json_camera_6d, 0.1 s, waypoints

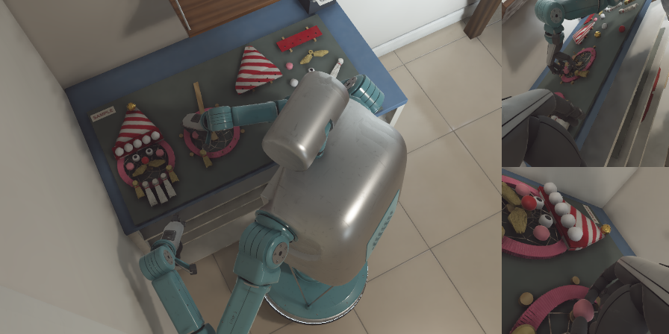R -181 -106 1709, 2 39 92, -84 -50 23, 11, tips 18 29 107, 18 64 108, 6 44 65. L -207 220 1484, 2 39 92, -5 92 -39, 96, tips 15 12 123, 21 -106 124, 4 -106 125. Base. Camera 1553, -2 -39 -92
{"right": {"position": [-0.181, -0.106, 1.709], "rotation": [-0.546, 0.774, -0.320, -0.837, -0.495, 0.231], "gripper": 0.011, "thumb": [0.018, 0.029, 0.107], "index": [0.018, 0.064, 0.108], "middle": [0.006, 0.044, 0.065]}, "left": {"position": [-0.207, 0.220, 1.484], "rotation": [0.998, 0.041, -0.041, -0.054, 0.920, -0.389], "gripper": 0.096, "thumb": [0.015, 0.012, 0.123], "index": [0.021, -0.106, 0.124], "middle": [0.004, -0.106, 0.125]}, "base": [0.000, 0.000, 0.000]}

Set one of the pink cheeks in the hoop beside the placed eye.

{"right": {"position": [-0.180, -0.104, 1.715], "rotation": [-0.533, 0.782, -0.323, -0.846, -0.482, 0.228], "gripper": 0.007, "thumb": [0.018, 0.030, 0.105], "index": [0.019, 0.060, 0.106], "middle": [0.006, 0.044, 0.065]}, "left": {"position": [-0.207, 0.220, 1.484], "rotation": [0.998, 0.042, -0.042, -0.055, 0.918, -0.393], "gripper": 0.096, "thumb": [0.015, 0.012, 0.123], "index": [0.021, -0.106, 0.124], "middle": [0.004, -0.106, 0.125]}, "base": [0.000, 0.000, 0.000]}
